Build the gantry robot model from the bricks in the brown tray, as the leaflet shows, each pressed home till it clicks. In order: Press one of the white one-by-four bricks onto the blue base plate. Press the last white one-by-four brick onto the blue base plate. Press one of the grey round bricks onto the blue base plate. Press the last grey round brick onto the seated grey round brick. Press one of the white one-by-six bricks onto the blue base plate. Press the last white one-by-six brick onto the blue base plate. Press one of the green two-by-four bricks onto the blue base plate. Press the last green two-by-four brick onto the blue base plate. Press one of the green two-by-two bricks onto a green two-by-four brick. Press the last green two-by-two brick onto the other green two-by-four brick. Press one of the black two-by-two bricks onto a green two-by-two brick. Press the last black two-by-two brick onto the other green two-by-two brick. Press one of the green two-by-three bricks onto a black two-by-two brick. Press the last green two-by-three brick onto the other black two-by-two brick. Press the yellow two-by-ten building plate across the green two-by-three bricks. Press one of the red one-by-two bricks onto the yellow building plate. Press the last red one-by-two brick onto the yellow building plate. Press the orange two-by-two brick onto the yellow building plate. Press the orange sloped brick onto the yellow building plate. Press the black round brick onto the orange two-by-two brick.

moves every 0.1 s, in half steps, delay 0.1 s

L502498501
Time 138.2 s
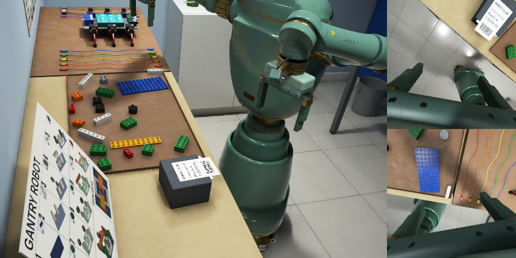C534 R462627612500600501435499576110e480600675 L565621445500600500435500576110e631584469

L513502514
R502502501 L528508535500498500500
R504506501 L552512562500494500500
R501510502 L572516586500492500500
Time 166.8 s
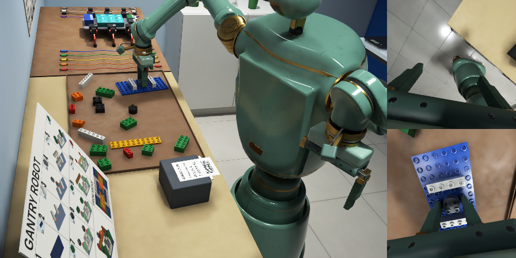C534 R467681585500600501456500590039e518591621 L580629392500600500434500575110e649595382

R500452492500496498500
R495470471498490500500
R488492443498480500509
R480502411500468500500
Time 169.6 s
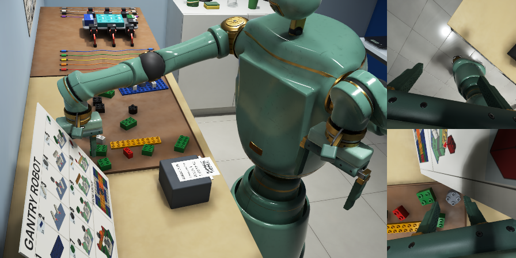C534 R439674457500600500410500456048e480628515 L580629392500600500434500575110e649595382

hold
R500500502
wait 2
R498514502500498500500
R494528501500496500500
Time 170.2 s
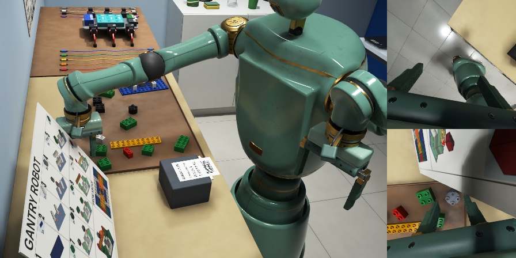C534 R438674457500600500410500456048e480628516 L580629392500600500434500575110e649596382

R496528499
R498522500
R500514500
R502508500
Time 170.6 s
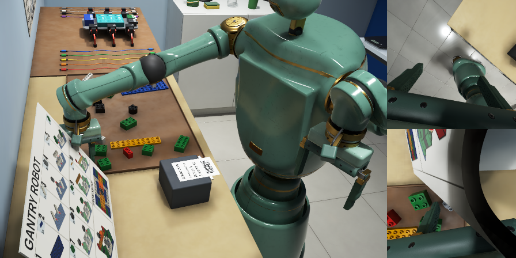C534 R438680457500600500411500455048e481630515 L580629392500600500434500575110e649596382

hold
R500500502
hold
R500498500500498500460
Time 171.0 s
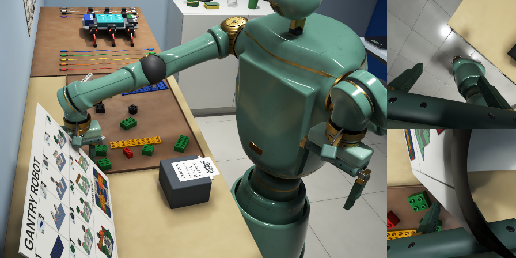C534 R438681457500600500411500455048e481631515 L580629392500600500434500575110e649596382

R502498500500498500460
R502500500500500500460
R500500502500500500490
R500498500500500500490
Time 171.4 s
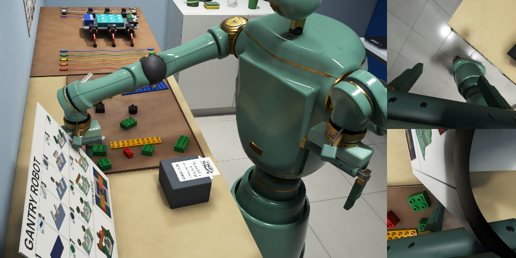C534 R438681457500600500411500454030e481631515 L580629392500600500434500575110e649596382

R500498500498500500490
hold
R502500502500500500500
hold
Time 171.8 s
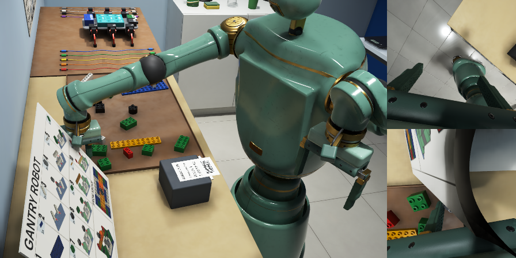C534 R438681457500600500411500454031e481631515 L580629392500600500434500575110e649596382

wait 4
R502498500
hold
hold
R500474500
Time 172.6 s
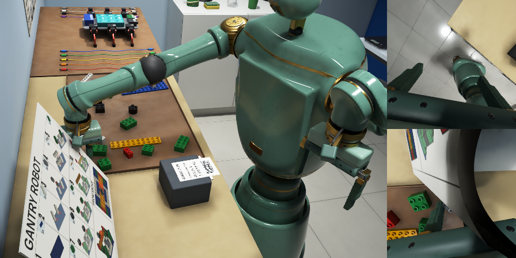C534 R438681457500600500411500454031e481631515 L580629392500600500434500575110e649596382

R501454504
R506456523500504500500
R511474551500506500500
R517486583500510498500
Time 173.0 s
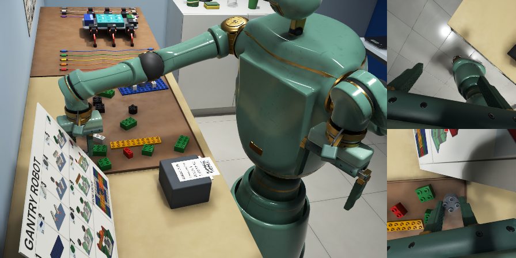C534 R439674460499600500410499456031e479630518 L580629391500600500434500575110e649595382

R525490606500514498500
R528494619501514496500
R528498621501514496500
R528498621501514496500
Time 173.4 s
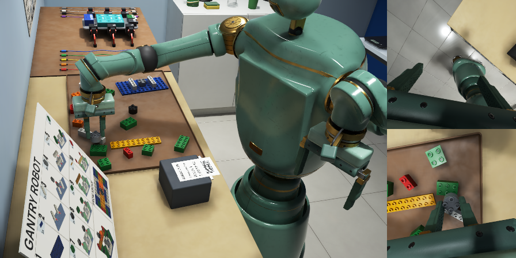C534 R444672483499600499407498464031e473635543 L580629392500600500434500575110e649596382

R528498623503516496500
R528498621503516496500e520490620
R528500619500514498500
R528500623500514498500
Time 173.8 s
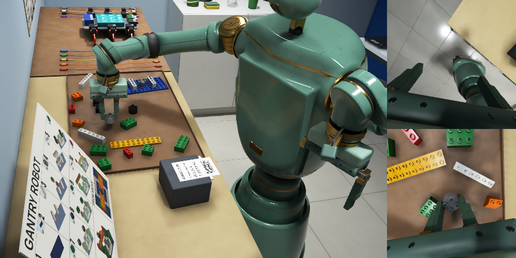C534 R450671509499600499403499475031e475634570 L580629392500600500434500575110e649596382

R528498623500516498500
R528498623500516498500
R528498623500514498500
R528498621500514498500
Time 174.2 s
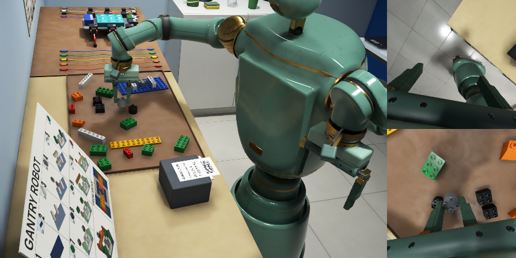C534 R456671535499600499401499486031e486626597 L580629392500600500434500575110e649596382

R528496621500514498500
R526496621500514500500
R524496622500514500500e588382543
R525496619500514500500e584416530
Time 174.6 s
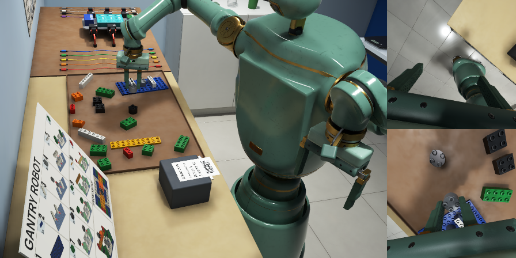C534 R462671561500600500400500496031e502599614 L580629392500600500434500575110e649595382

R526496613502514500500e578436521
R521500594502512500500
R514502566502508500500
R507502536
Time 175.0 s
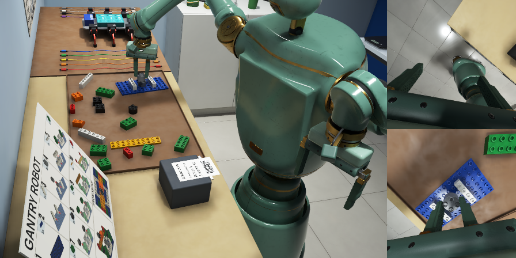C534 R467671582500600500400500506031e519584619 L580629392500600500434500575110e649595382

hold
hold
hold
hold
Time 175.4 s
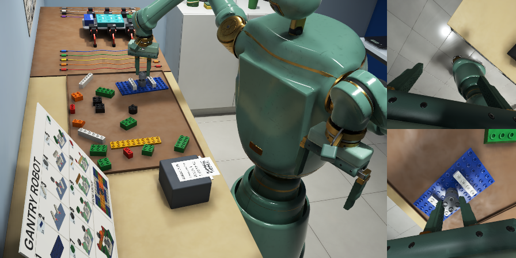C534 R468671585500600500400500507031e521583620 L580629392500600500434500575110e649595382

R500506500500500498500
R498510500
R498510500
R500508500
R500506500
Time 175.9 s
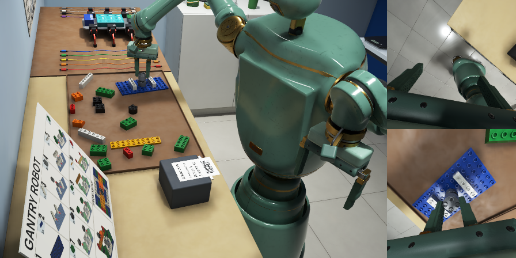C534 R467673585501600500400501507031e520584620 L580629392500600500434500575110e649595382

R500506500
R500508502
R500512502
R500518502
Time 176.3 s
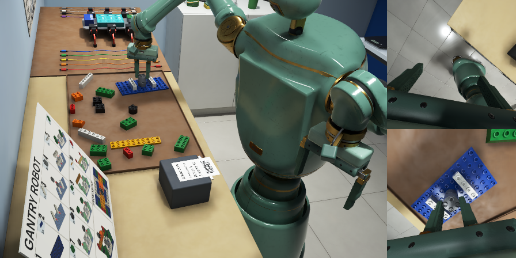C534 R467674585501600500400501507031e519584620 L580629392500600500434500575110e649595382

R502522500
R502520502
R502520502500500498500
R502514502
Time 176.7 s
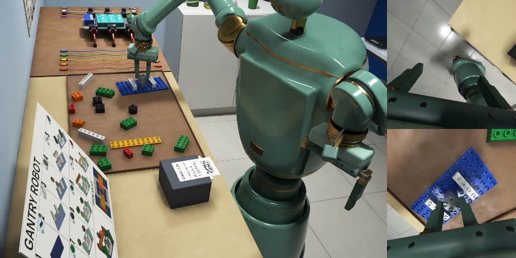C534 R467675585500600500400500507031e519585620 L581629391500600500434500575110e649595382

R500510500
hold
hold
hold
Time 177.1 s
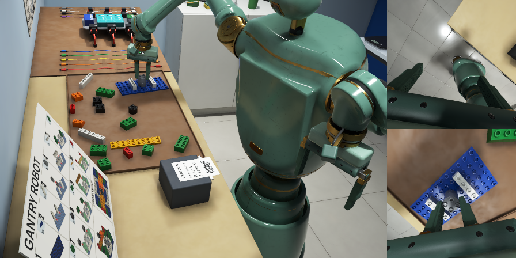C534 R467675585500600501400500507031e519585620 L580629392500600500434500575110e649595382

R498500500500500500500
hold
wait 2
R502500502500500500515
R502500502500500500508
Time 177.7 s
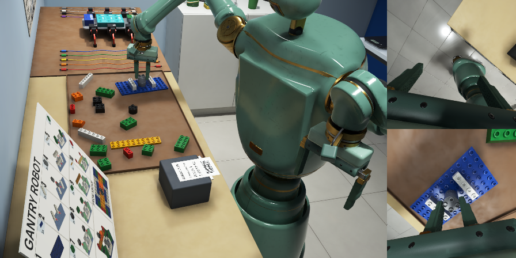C534 R467675585500600501400500506031e519585619 L580629392500600500434500575110e649595382

R500500500
hold
hold
R502478500
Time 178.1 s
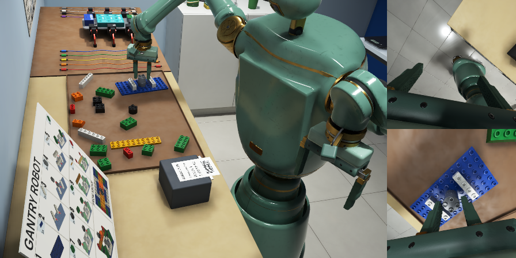C534 R467675585500600501400500506039e519585619 L580629392500600500434500575110e649595382

R502448500500500498500
R484454499500502498500
R458484498500504500493
R421506497500506500500
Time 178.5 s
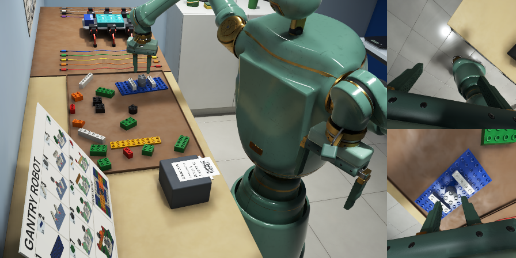C534 R466667585501600501400501507039e520582619 L580629392500600500434500575110e649595382

R391510496500506500500
R375512495500508502500
R371514494500508502500
R371516494500510502500
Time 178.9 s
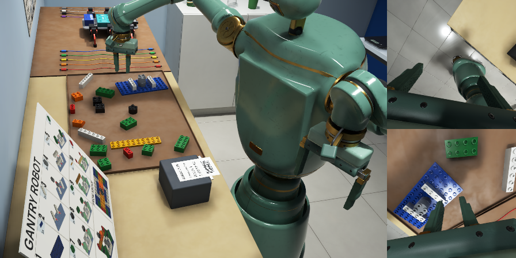C534 R444669584501600501401501511032e505595615 L580629392500600500434500575110e649595382

R375518495500510502500e415638423
R393518494502508502500
R418516491502506502500
R454510495
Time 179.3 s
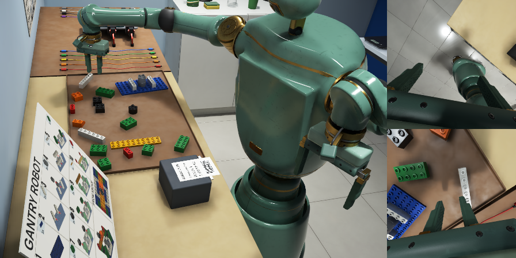C534 R418672583502600499402502518032e487622600 L580629392500600500434500575110e649596382

hold
hold
hold
R498514502
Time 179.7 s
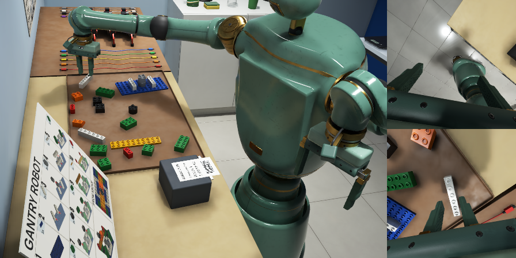C534 R412674583501600500402501519032e483625593 L580629392500600500434500575110e649595382

R495528503500498502500
R497530504
R500522502
R500514500
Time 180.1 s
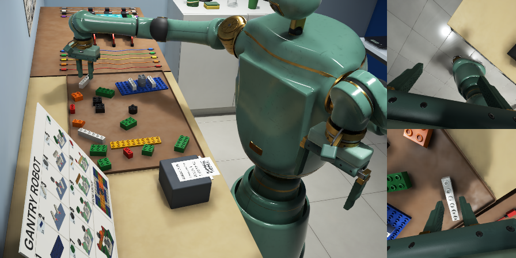C534 R411678583500600499402500518032e483627593 L580629392501600500434500575110e649595382

R502508500
hold
hold
hold
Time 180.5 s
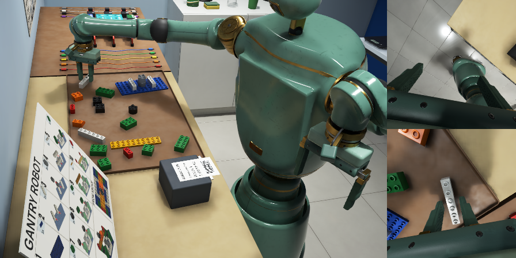C534 R412681583500600500402500518032e483627593 L580629392500600500434500575110e649595382

R500500500500500500468
hold
hold
hold
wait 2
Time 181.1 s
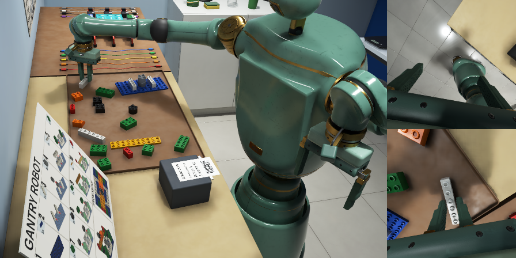C534 R411681583500600500402500518015e483627593 L580629392500600500434500575110e649595382

hold
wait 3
R523490508500512500500
R550482515500528500500
R581478525500544500500
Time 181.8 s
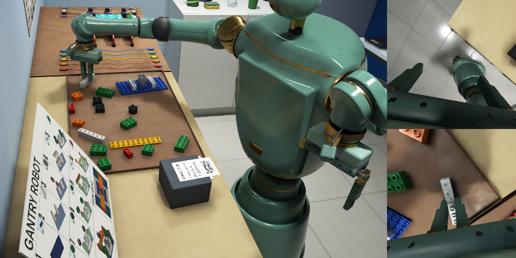C534 R415680584499600500403499525014e485627595 L580629391501600500434500575110e649595382

R605478528498554498500
R619476528498560498500e577342567
R623478527496564497500e576348539
R622480531496564497500
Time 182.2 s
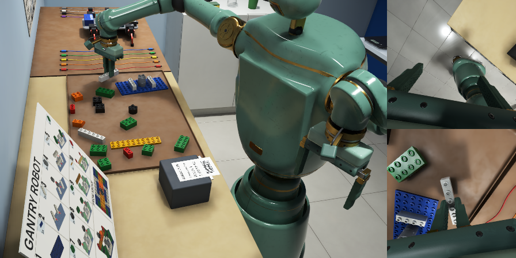C534 R440675590498600501424498565014e504595614 L580629392501600500434500575110e649595382

R616480530496562497500
R593484524499550496500
R568494519499536496500
R537512511498518498500
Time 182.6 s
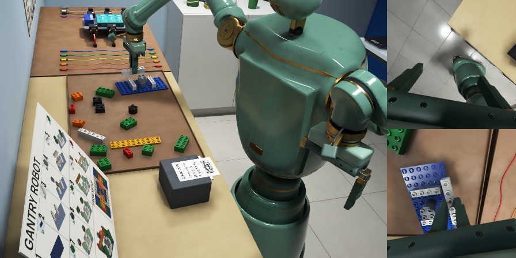C534 R459672595499600500451499587014e515579615 L580629392500600500434500575110e649595382

R511524504
R502520500
hold
hold
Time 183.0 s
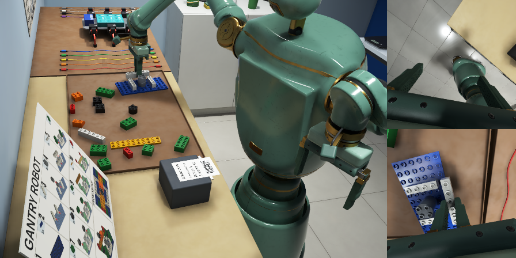C534 R462676596500600500456500590014e516578615 L580629392501600500434500575110e649596382

hold
R503504494502502500500
R506510489
R506510491500502502500
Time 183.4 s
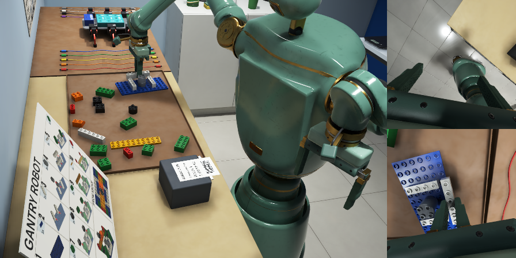C534 R462677595500600501456499590014e516578615 L580629392500600500434500575110e649596382

R503508496
R503504496
R503502496
R502502498
